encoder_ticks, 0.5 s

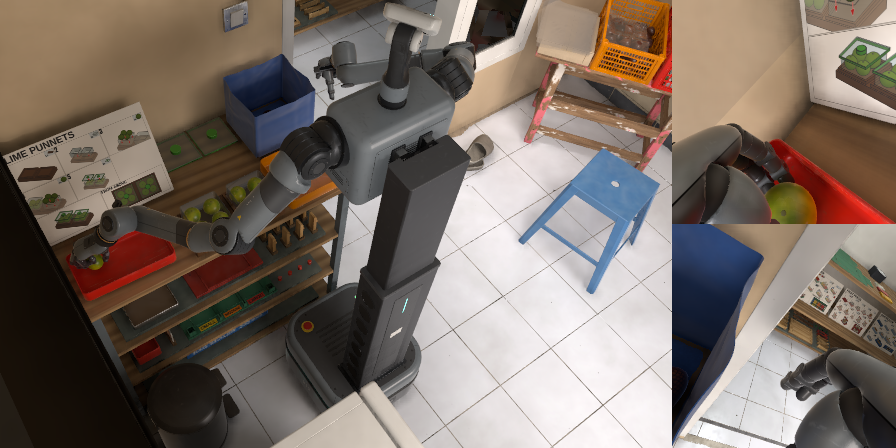R joints 35 56 -63 105 25 -67 83, 574 -206 138, -8 3 -100, 96 -28 -9, 96, tips 17 -13 122, 29 104 124, 6 107 125, -13 40 67. L joints -2 42 5 60 11 -47 63, 408 714 34, 1 -1 -100, -35 -94 0, 41, tips 16 -17 124, 26 -74 125, 6 -73 125, -13 -42 57. Torso joints 862. Base. Camera -754 814 1726, 43 -37 -82, -57 -82 7
2450,2681,1328,3245,2330,1283,2990,96,17,-13,122,29,104,124,6,107,125,-13,40,67,2027,2527,2108,2731,2176,1517,2768,41,16,-17,124,26,-74,125,6,-73,125,-13,-42,57,862,0,0,2048

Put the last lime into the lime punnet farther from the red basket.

2449,2682,1329,3246,2330,1283,2990,96,17,-12,122,29,106,124,6,106,125,-13,40,67,1937,2537,2156,2934,2200,1396,2757,26,17,-31,122,25,-68,124,6,-67,123,-13,-42,57,862,0,0,2048
